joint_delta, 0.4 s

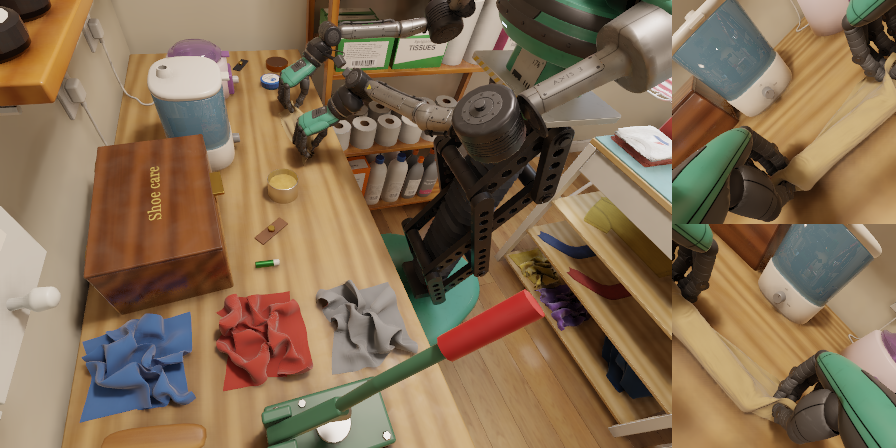R joints -2 31 -2 92 40 -50 -16, 459 -328 33, 3 0 -100, 97 25 3, 0, tips 16 43 122, 21 58 125, 4 57 125, -12 53 122, -27 55 109. L joints 47 -1 -89 68 10 -63 78, 446 -139 32, 3 -1 -100, -99 16 -4, 0, tips 16 -43 121, 21 -58 125, 4 -58 124, -13 -55 122, -28 -57 109. Torso joints 440. Base. Camera 596 574 614, -21 -59 -78, -97 22 10

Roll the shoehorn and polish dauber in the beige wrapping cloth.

R503513510537501463522500t501510496i499492498m500496498r500500500l500500500 L516513518540517468481500t501492497i500507498m500503499r500501500l500501500
